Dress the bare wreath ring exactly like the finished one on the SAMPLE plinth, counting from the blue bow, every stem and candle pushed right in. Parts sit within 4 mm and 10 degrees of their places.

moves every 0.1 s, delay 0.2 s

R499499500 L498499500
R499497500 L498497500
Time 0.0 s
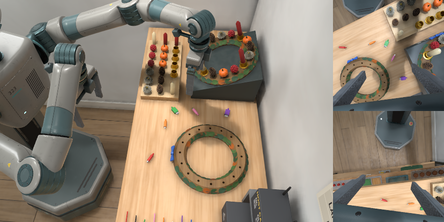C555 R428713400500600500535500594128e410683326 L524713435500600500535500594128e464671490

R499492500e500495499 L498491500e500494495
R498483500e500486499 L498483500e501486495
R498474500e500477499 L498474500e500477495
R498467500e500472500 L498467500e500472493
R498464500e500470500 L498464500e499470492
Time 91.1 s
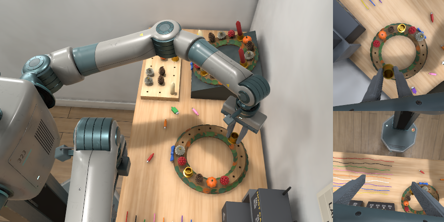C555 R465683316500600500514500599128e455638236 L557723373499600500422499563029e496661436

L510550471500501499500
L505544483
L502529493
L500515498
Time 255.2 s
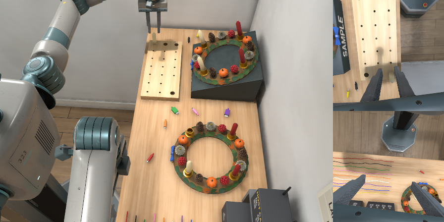C555 R465683317500600500514500599128e455639236 L481734535500600499400500497033e399683520

L498522518
L499512507
hold
hold
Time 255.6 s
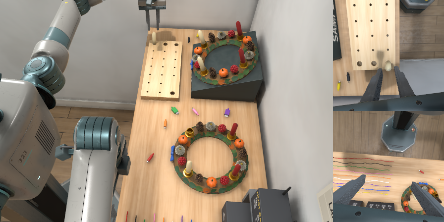C555 R465683317500600500514500599128e455639236 L480742548500600499400500495033e400683520

hold
hold
hold
L500519499
L499536499
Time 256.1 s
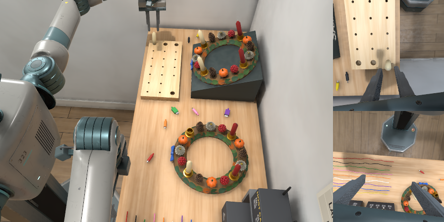C555 R465683317500600500514500599128e455639236 L480744549500600500400500495033e399683520

L499543499
L499536499
L499523499
L499513499
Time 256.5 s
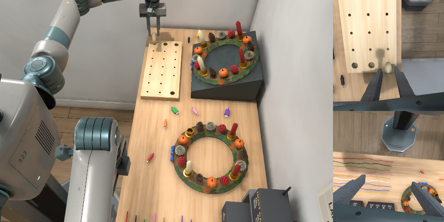C555 R465683317500600500514500599128e455639236 L480754549500600500400500495033e400683520

L498506499
hold
hold
L499499499
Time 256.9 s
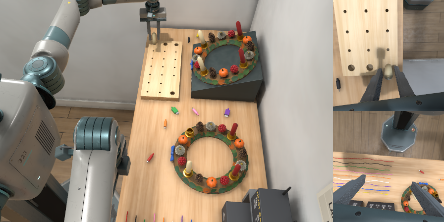C555 R465683317500600500514500599128e455639236 L480759549500600500400500495033e400683520

hold
hold
L499498499500500500467
hold
hold
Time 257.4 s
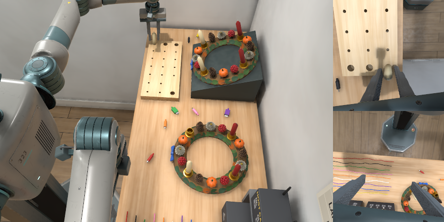C555 R465683317500600500514500599128e455639236 L480760549500600500400500495028e400683520

hold
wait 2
L499482499
L500465498
L502448490e500500499
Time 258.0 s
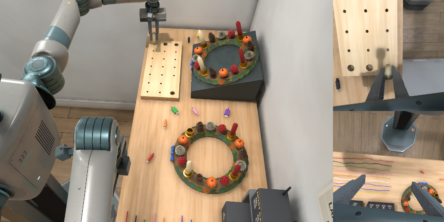C555 R465683317500600500514500599128e455639236 L480759549500600500400500495019e400683520

L504441480e503500499
L508445464501501500500e506500499
L512454451500503500500e510499499
L516467439500504500500
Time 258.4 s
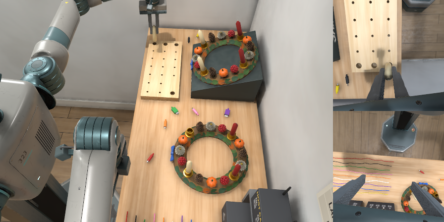C555 R465683317500600500514500599128e455640236 L481745546501600500400501495019e399683520

L518477434500505501500
L518485430500505501500
L519490429499505500500
L519494427499505500500
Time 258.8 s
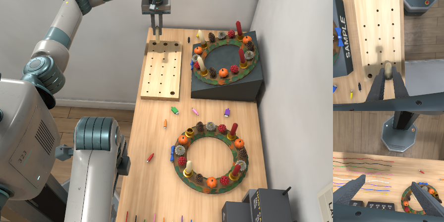C555 R465683317500600500514500599128e455639236 L486734528500600501400500500019e401682520

L519497427499505500500
L519498427499505500500
L519499427499505500500
L519499428499505500500
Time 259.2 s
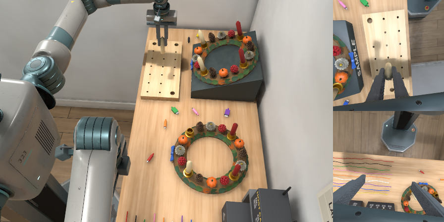C555 R465683317500600500514500599128e455639236 L492732508500600501400500504019e409681519

L519499428499505500500
L519499428499505500500
L519499428499505500500e548492483
L519499428499505500500e550490481
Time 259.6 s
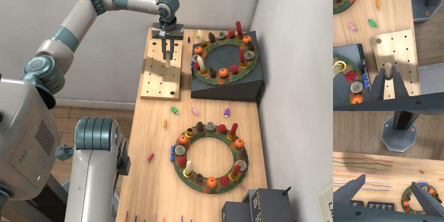C555 R465683317500600500514500599128e455639236 L499732483500600501401500510019e420679517

L519498428499505500500
L518498428500505500500
L519498428500504500500
L519499428500504500500
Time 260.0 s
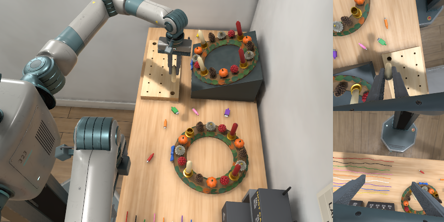C555 R465683317500600500514500599128e455639236 L505733463500600501401500515019e436677511

L519499428499505499500e554491464
L519499428499505499500
L518498428499505499500
L518499428499505500500
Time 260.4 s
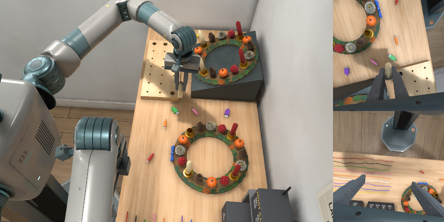C555 R465683317500600500514500599128e455639236 L512733438500600501402500520019e453674502

L518500430500505500500
L516505440
L512509453
L506509471
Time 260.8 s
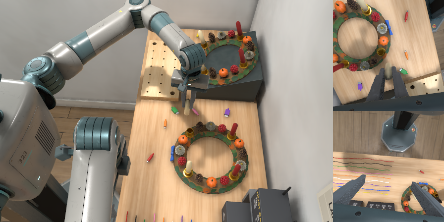C555 R465683317500600500514500599128e455639236 L518733416500600501403499526019e469672488

L502505486499500499500
L500501495
hold
hold
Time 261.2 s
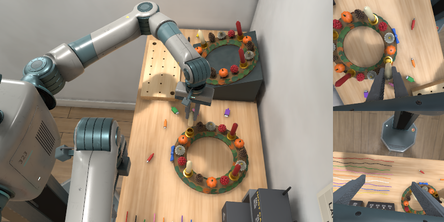C555 R465683316500600500514500599128e455639236 L521735407500600501404500527019e477673479

hold
hold
L499512500
L499524500
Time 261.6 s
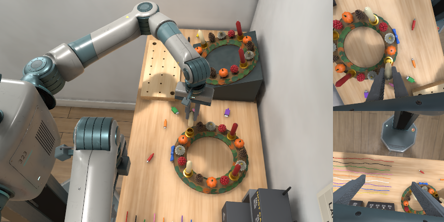C555 R465683317500600500514500599128e455639236 L521735406500600500404500527019e477673479

L499530500e501512500
L499528500
L499521500
L498516499
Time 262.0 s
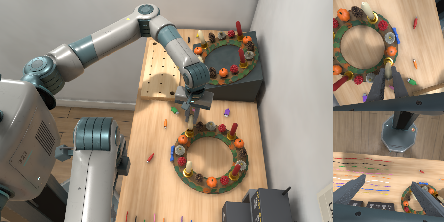C555 R465683317500600500514500599128e455639236 L521742406500600500404500527019e477676479

L498510499
hold
hold
hold
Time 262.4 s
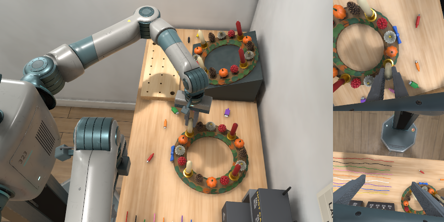C555 R465683317500600500514500599128e455639236 L521748407500600500404500527019e477678479

hold
L499505499
L499511500
L499514500
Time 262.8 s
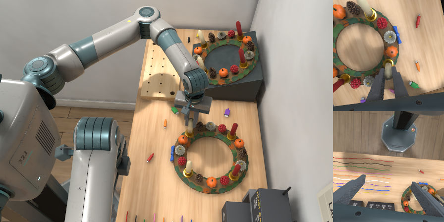C555 R465683317500600500514500599128e455639236 L521748406500600500404500527019e477678479

L499512500
L499507499
L499503499
hold
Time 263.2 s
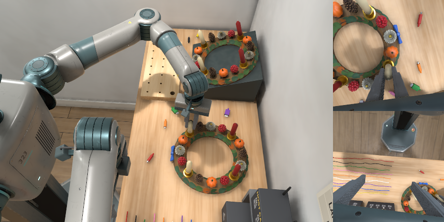C555 R465683317500600500514500599128e455639236 L521752407500600500404500527019e477680479

hold
hold
L499500499500500500540
L499498499500500500540
L499498499500500500540
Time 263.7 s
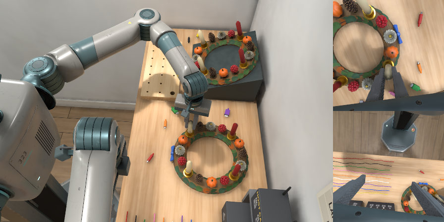C555 R465683317500600500514500599128e455639236 L521752407500600500404500527019e477680479

L499495500500500500511
L498488500
L498477500
L499458499
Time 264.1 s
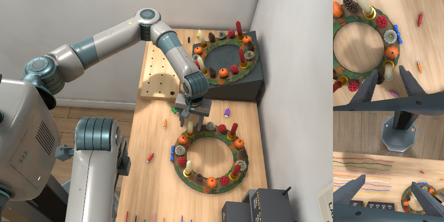C555 R465683317500600500514500599128e455639236 L521752406500600500404500527060e477680479

L499441499
L499429499e501467495
L498428499e500465495
L498446499
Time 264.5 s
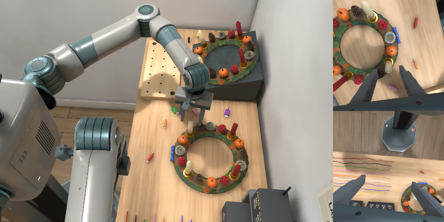C555 R465683317500600500514500599128e455639236 L521742407500600500404500527060e477676479

hold
L499488500
hold
hold
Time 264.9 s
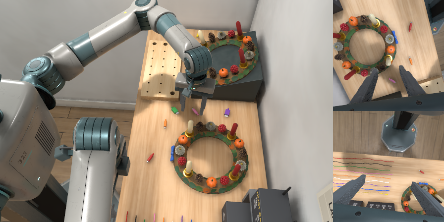C555 R465683316500600500514500599128e455639236 L521723406500600500404500527060e477667478

hold
hold
hold
hold
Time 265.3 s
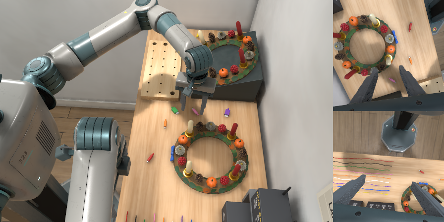C555 R465683317500600500514500599128e455639236 L521723407500600500404500527060e477666478

hold
hold
hold
hold
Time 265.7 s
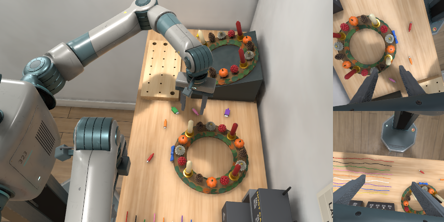C555 R465683317500600500514500599128e455639236 L521723407500600500404500527060e477666478

hold
hold
hold
hold
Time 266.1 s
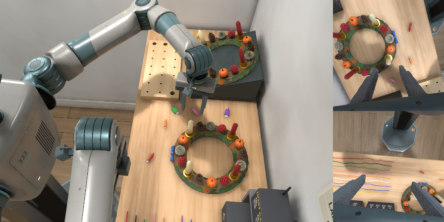C555 R465683317500600500514500599128e455639236 L521723407500600500404500527060e477666478

done
